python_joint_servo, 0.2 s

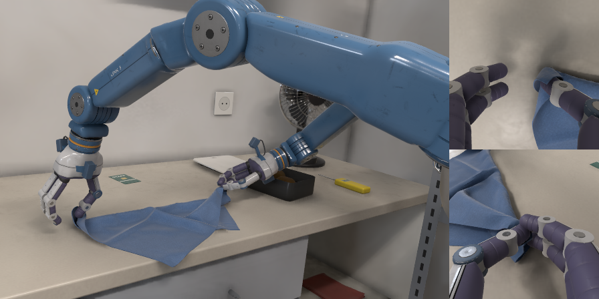R joints 101 -9 55 89 -55 -38, 722 55 44, 28 85 -44, 95 -31 0, 0, tips 0 -2 142, 12 4 145, -12 9 146. L joints 112 22 51 -12 -43 84, 716 456 39, 25 11 -96, 15 -99 -8, 35, tips 0 27 146, 12 -26 146, -12 -25 146. Torso joints 766. Camera -111 730 372, 76 -61 -21, -61 -79 8
right.servo_j([1.760, -0.151, 0.955, 1.560, -0.952, -0.665])
right.gripper.move(0.000)
right.move_thumb(0.000, -0.002, 0.142)
right.move_index(0.012, 0.004, 0.145)
right.move_middle(-0.012, 0.009, 0.146)
left.servo_j([1.952, 0.384, 0.891, -0.217, -0.750, 1.470])
left.gripper.move(0.035)
left.move_thumb(0.000, 0.027, 0.146)
left.move_index(0.012, -0.026, 0.146)
left.move_middle(-0.012, -0.025, 0.146)
torso.move(0.766)

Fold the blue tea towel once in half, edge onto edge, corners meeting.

right.servo_j([1.762, -0.150, 0.959, 1.562, -0.953, -0.668])
right.move_thumb(0.000, 0.001, 0.141)
right.move_index(0.012, -0.001, 0.142)
right.move_middle(-0.012, 0.002, 0.143)
left.servo_j([2.042, 0.382, 1.007, -0.280, -0.720, 1.459])
left.gripper.move(0.034)
left.move_index(0.012, -0.025, 0.146)
